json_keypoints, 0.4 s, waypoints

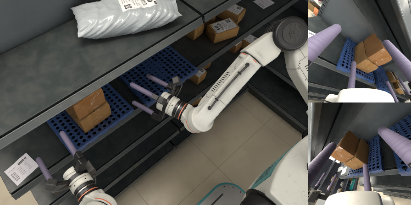R 633 176 1241, 95 30 0, 30 -95 0, 116. L 614 518 1241, 100 -3 0, -1 -50 86, 116. Camera 182 497 2015, 40 -35 -84, -65 -76 1
{"right": {"points": [518.6, 140.1, 1241.7, 612.8, 240.8, 1241.3, 653.4, 111.0, 1241.7]}, "left": {"points": [494.2, 521.5, 1241.0, 613.1, 484.0, 1299.9, 615.2, 552.4, 1182.4]}}

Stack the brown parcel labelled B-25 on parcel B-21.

{"right": {"points": [512.0, 133.9, 1240.7, 606.5, 234.4, 1240.2, 646.7, 104.4, 1240.6]}, "left": {"points": [486.2, 526.4, 1240.6, 605.6, 490.1, 1299.5, 606.9, 558.4, 1181.9]}}
